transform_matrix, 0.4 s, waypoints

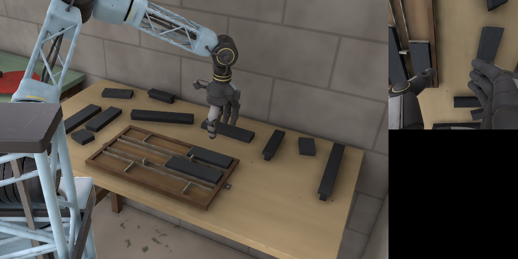R 550 -477 97, 2 -1 -100, 88 -48 3, 79, tips 0 -53 176, 30 49 178, 0 49 178, -30 49 178. Base. Camera -620 -352 836, 84 -3 -54, -2 -100 2
matrix: 0.483 0.875 0.025 0.550 0.876 -0.483 -0.014 -0.477 0.000 0.028 -1.000 0.097; gripper: 0.079; thumb: 0.000 -0.053 0.176; index: 0.030 0.049 0.178; middle: 0.000 0.049 0.178; ring: -0.030 0.049 0.178
base: 0.000 0.000 0.000

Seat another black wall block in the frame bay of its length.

matrix: 0.493 0.869 0.034 0.649 0.870 -0.493 -0.015 -0.515 0.003 0.037 -0.999 0.080; gripper: 0.078; thumb: 0.000 -0.052 0.176
